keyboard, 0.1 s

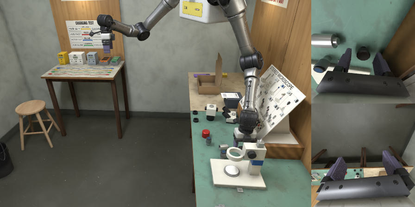R -314 383 1422, -1 100 -1, -3 1 100, 94. L 427 769 898, 0 100 0, 100 0 -4, 58. Base. Camera 1587, -1 49 87, 100 3 0

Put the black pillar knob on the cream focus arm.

L> f5
